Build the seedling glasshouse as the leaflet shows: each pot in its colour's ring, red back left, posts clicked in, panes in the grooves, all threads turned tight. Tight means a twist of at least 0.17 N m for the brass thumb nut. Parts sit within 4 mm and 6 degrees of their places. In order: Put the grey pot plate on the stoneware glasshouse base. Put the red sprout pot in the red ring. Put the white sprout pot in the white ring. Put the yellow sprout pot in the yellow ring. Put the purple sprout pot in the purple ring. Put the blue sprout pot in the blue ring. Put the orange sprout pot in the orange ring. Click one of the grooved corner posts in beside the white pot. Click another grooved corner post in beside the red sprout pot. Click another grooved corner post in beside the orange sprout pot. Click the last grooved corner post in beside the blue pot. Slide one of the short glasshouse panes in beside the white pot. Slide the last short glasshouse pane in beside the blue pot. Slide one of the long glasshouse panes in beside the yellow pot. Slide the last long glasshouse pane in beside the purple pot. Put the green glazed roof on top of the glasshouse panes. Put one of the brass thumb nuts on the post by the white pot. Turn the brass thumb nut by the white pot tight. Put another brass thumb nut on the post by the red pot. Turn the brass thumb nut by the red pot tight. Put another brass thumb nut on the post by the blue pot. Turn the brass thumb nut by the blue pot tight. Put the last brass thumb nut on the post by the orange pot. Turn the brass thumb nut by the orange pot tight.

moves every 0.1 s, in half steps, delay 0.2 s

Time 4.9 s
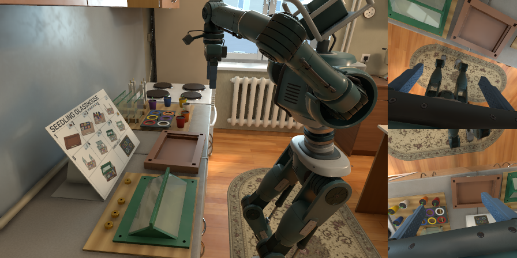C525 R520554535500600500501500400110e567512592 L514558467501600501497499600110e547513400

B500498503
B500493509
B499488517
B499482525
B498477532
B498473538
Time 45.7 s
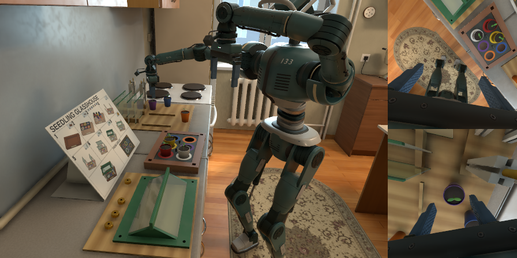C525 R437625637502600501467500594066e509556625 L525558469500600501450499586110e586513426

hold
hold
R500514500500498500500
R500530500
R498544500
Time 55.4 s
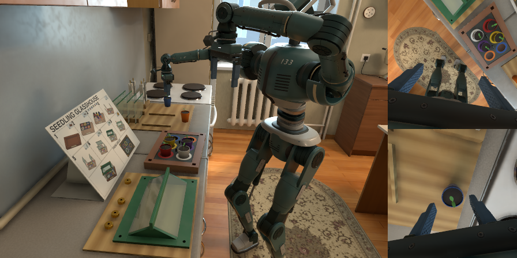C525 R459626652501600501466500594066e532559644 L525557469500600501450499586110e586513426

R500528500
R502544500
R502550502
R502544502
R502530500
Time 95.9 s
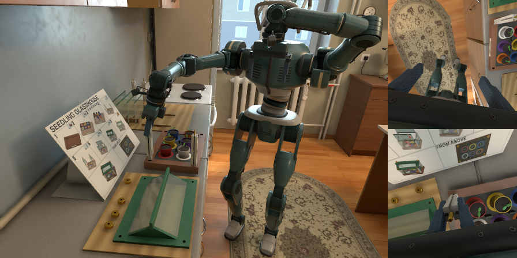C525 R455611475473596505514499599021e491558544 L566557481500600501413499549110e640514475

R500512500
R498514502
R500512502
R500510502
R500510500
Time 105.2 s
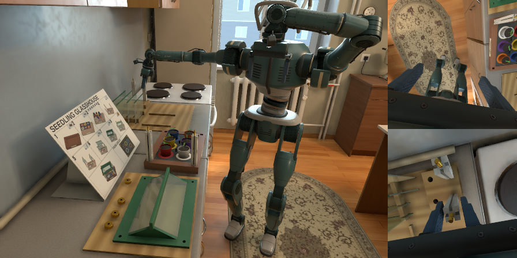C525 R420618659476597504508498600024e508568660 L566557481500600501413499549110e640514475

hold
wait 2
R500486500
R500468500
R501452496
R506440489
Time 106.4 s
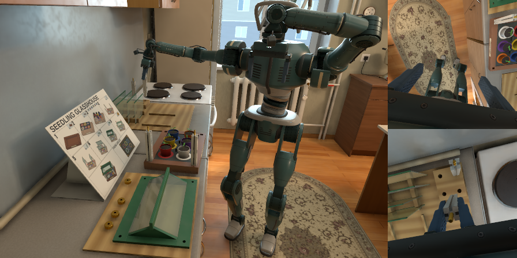C525 R424599650475597504509498600021e509564661 L566558481500600501413499549110e640514475

R562490387e502502502
R562496387498502498500e495504497
R566498386e489502494
R569498388e482490491
R571500389500502498500e475476488
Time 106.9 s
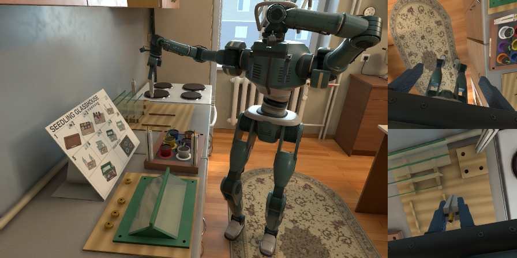C525 R440594620475597504510499599021e509564661 L566557481500600501413499549110e640514475

R573498391e463476476
R576500392e453488468
R578500394
R580498396500502500500
R581498398
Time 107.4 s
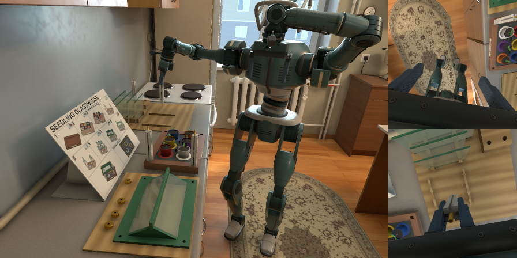C525 R459594591475597504511499599021e499560654 L566558481500600501413499549110e640514475

R585500399498502498500
R586498403
R588498402
R588500404e437480371
R590504406500502498500e449474359
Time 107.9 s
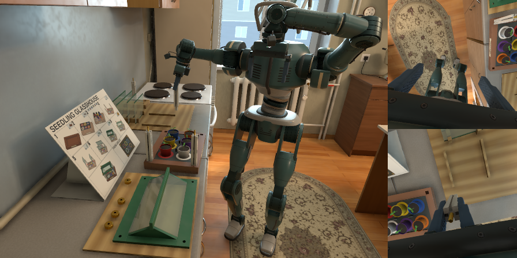C525 R481593564474596504513499599021e480556630 L566557481500600501413499549110e640514475

R593512410e463474354
R592524414
R580544426
R566562441
R540558466
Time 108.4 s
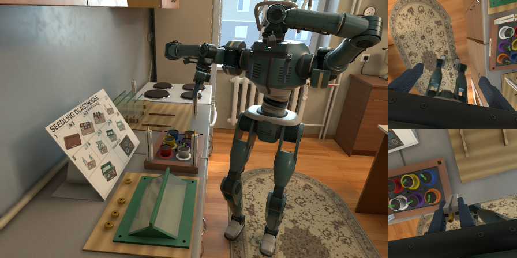C525 R505597540474596505514499599021e472551592 L566557481500600501413499549110e640514475

R516544487
R504524497
hold
hold
hold
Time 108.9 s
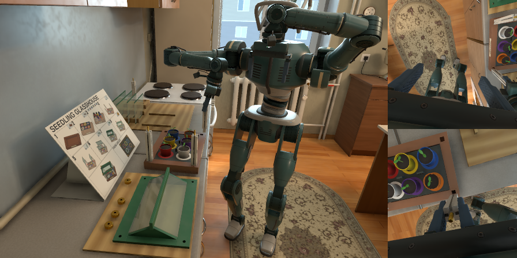C525 R512608534474597504514499599021e473555583 L566557481500600501413499549110e640514475

R496500499
R494502499500502500500
R492506501
R492506501
R490506502
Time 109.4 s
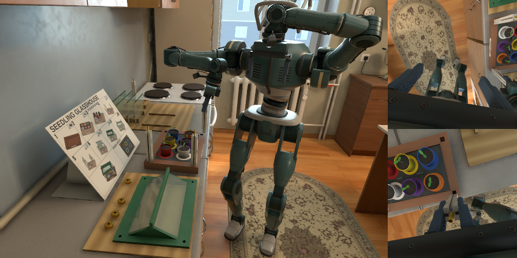C525 R511609534474597504515499599021e472556584 L566557481500600501413499549110e640514475

R490506502
R492506501
R494508499
R496510499
R498510500
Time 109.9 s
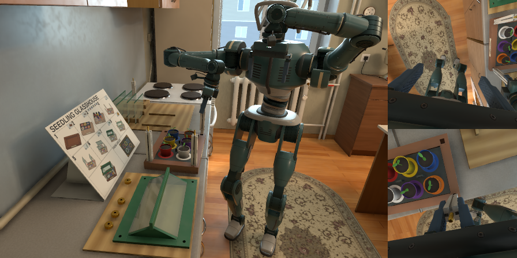C525 R509611534474597504515499599021e472556586 L566557481500600501413499549110e640514475

R500510500
R500512500
R500512500
R500510500
R500510500
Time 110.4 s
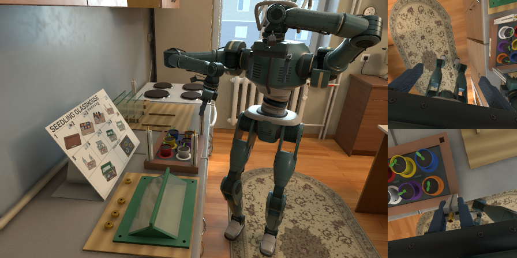C525 R509614534474597505514499599021e472558587 L566557481500600501413499549110e640514475

R500512498
R498512498
R498510500
R500510500
R500512500498500502500
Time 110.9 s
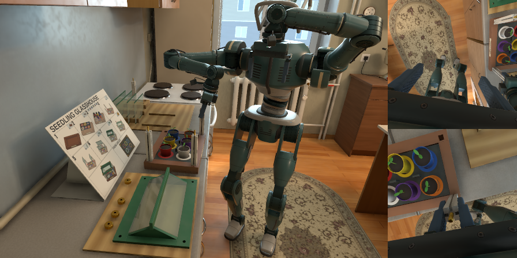C525 R509616534475597505514499599021e472559587 L566557481500600501413499549110e640514475

R500512498
R498518498
R498522498
R498500498
hold
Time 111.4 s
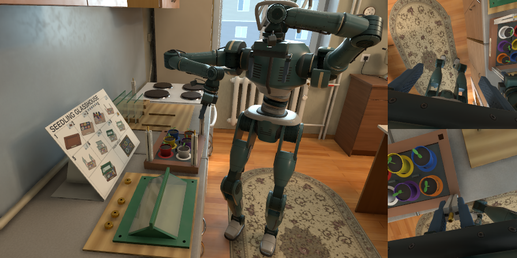C525 R509617534474596504514499599022e472560586 L566557481500600501413499549110e640514475

hold
hold
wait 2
R498496500
R498494500
R498492498
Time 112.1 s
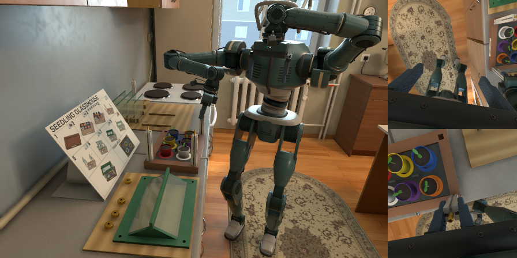C525 R509617534474596504514499599021e472560587 L566557481500600501413499549110e640514475

hold
hold
R500500500
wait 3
R500498500500500500523
R498494500
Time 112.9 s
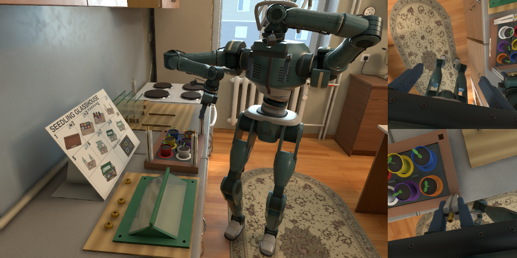C525 R509617534474596504514499599021e472560586 L566557481500600501413499549110e640514475

R498494500
R500496500
hold
hold
hold
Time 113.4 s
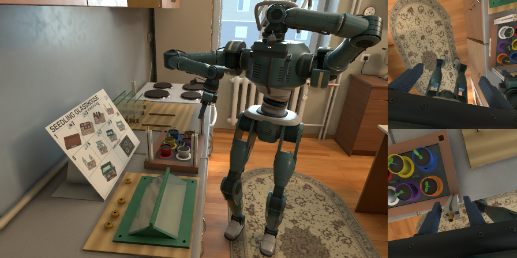C525 R509616534474596504514499599044e472559587 L566557481500600501413499549110e640514475

hold
R500494500
R498478500
R495454505
R486420513
R471406528
R448414550
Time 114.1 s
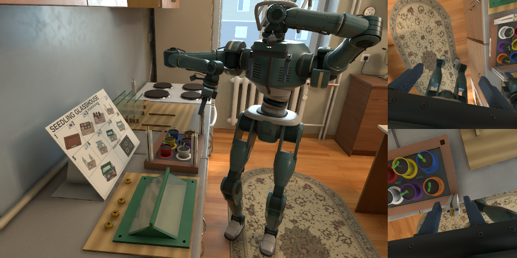C525 R507606535474596504514500599044e472555589 L566558481500600501413499549110e640514475

R428438572
R416468585
R411488590
R409496592500498502500
R410496594
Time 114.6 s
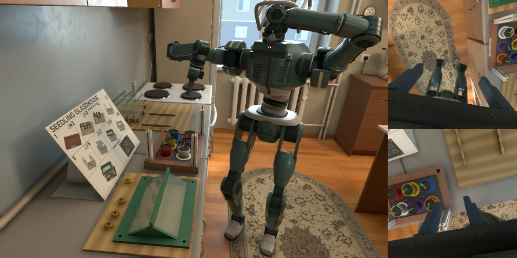C525 R489592554475597504514500599044e476554620 L566557481500600501413499549110e640514475

R410496596e565518612
R412496598e566522592 Le500502500
R412494598502498500500e563522574
R414494595e558506562
R414496597e555496553
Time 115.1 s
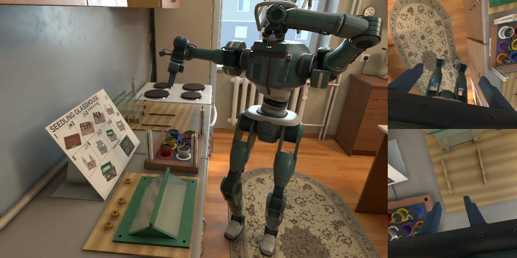C525 R465591580475597504513500599044e493559648 L566557481500600501413499549110e640514475

R415496599e546496540
R415494599500498502500e536502528
R417494599e526502520
R419496598e512500508
R419496600e505500503
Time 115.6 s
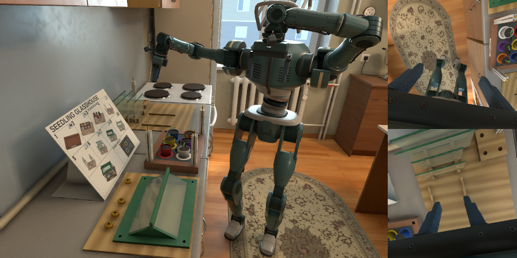C525 R443590607475597503512500599044e504559658 L566557481500600501413499549110e640514475

R419494600500498502500e495498497
R417494603
R419496600
R419500600502498502500
R423508600e459496467
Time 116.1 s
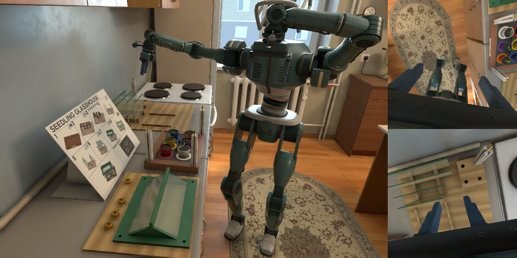C525 R422589635476597503511500599044e503558657 L566557481500600501413499549110e640513474

R426520595
R436538583
R445550567
R467550539
R484540513502498502500
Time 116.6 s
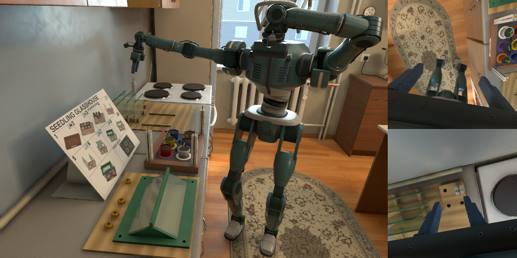C525 R405596660476597503510499599044e491556647 L566557481500600501413499549110e640514475

R492520501
hold
hold
hold
hold
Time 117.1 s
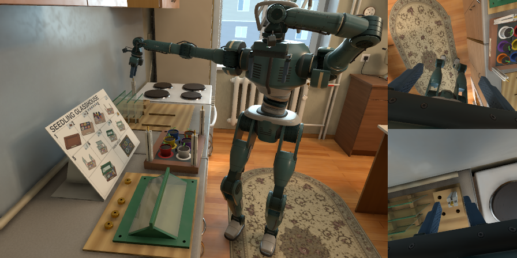C525 R403601662475597504509499600044e489556645 L566557481500600501413499549110e640514475

R500504500
R500518498
R500536498
R500556498
R500570498
R497560496
